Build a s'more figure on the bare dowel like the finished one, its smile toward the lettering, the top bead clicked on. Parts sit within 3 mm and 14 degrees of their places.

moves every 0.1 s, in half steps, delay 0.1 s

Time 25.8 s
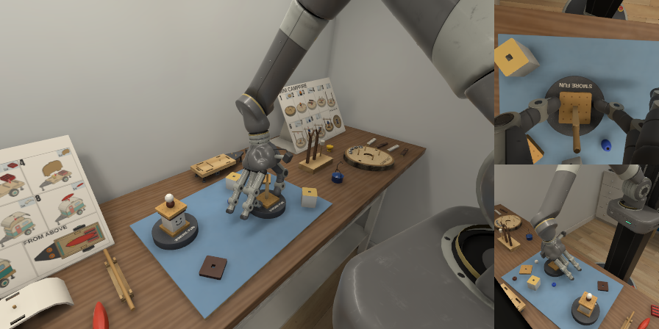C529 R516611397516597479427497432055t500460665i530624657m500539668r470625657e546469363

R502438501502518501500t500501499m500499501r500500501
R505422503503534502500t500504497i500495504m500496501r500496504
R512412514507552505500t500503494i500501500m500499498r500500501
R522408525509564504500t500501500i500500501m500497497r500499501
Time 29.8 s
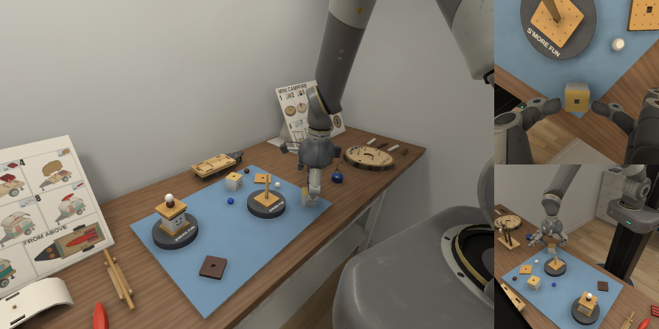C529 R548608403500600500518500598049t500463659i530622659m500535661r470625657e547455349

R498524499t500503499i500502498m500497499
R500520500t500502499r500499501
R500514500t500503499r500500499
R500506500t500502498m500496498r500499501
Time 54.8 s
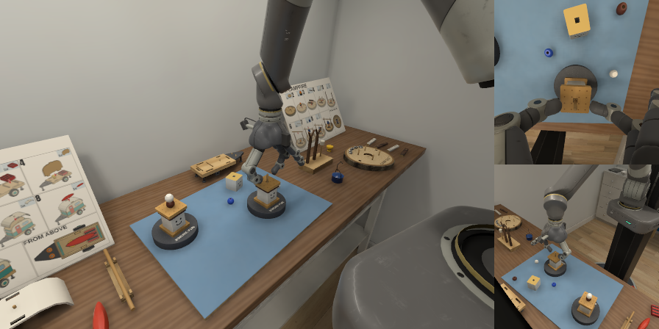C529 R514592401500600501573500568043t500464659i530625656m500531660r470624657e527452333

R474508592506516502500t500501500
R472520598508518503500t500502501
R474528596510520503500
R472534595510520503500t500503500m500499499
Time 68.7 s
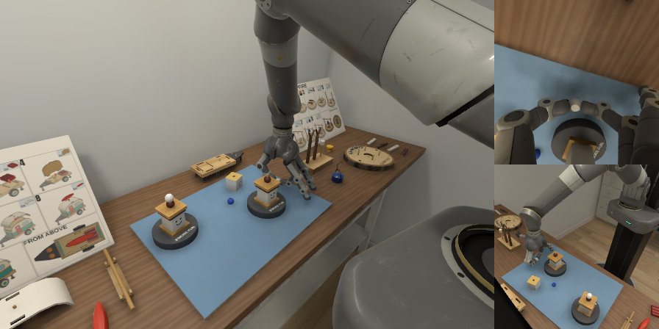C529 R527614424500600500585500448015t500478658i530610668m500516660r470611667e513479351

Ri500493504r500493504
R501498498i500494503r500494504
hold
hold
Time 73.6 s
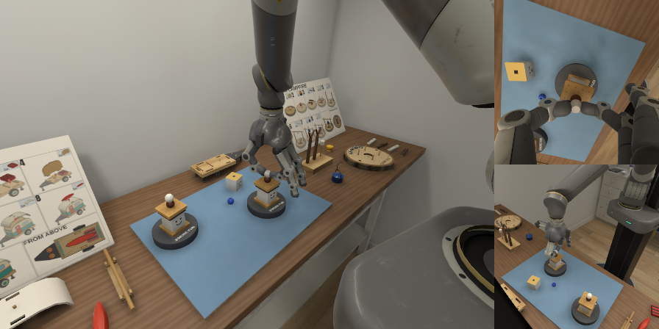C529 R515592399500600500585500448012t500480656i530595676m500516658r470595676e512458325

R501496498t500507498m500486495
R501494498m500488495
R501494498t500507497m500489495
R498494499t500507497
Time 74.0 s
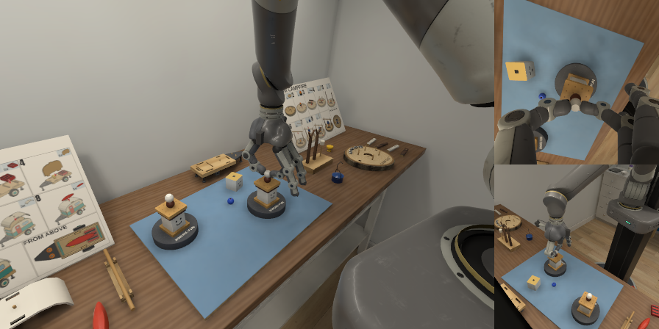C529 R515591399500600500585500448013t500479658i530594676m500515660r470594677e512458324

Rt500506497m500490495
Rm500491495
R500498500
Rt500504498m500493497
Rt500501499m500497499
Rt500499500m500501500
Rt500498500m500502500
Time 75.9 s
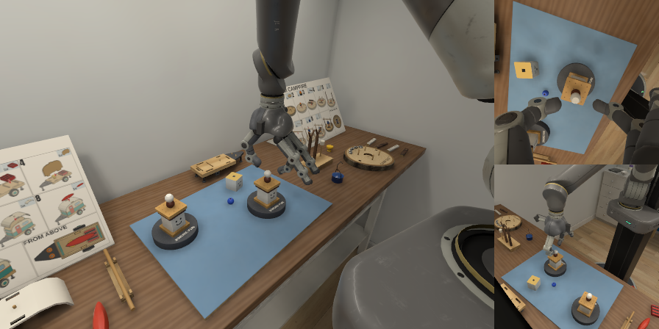C529 R515583400500600500585500448056t500460664i530624657m500540668r470624657e514455322

R526434543
R530442548t500498501
R529452545t500500499
R525470537
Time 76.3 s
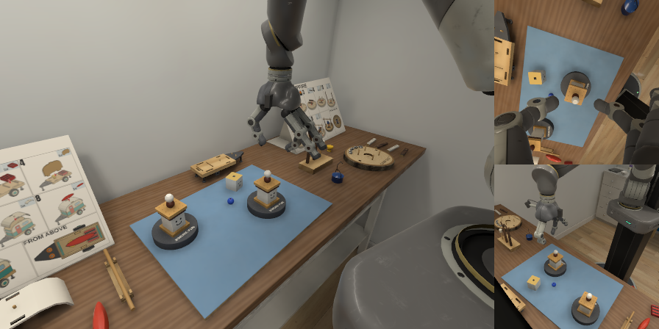C529 R521569409500600500585500448061t500456668i530624657m500541669r470625657e519452323

R518488527t500501499
R508498516
hold
hold
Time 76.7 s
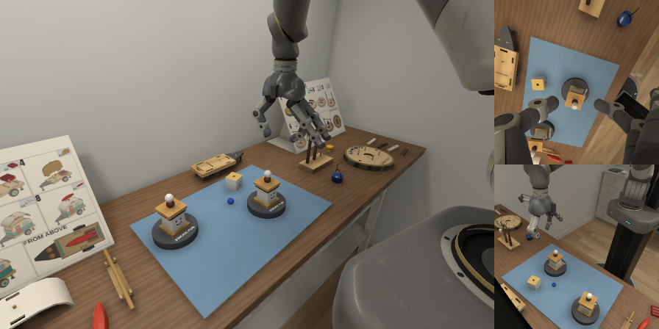C529 R524567414500600499585500448060t500457667i530624657m500541669r470625657e521452327

hold
hold
hold
hold
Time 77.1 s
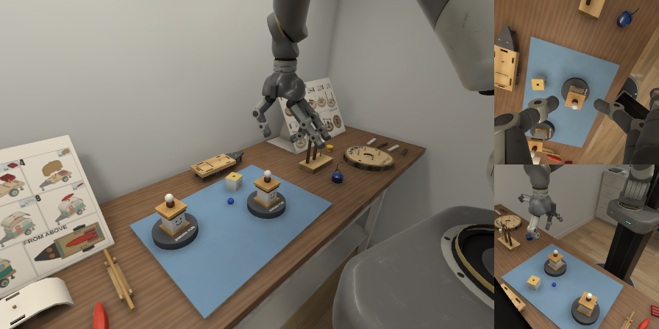C529 R524567414500600500585500448060t500457667i530624657m500541669r470625657e521452327

hold
hold
hold
hold
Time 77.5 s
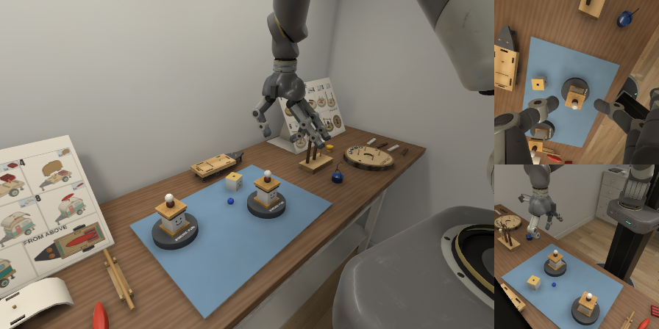C529 R524567414500600500585500448060t500457667i530624657m500541669r470625657e521452326

done
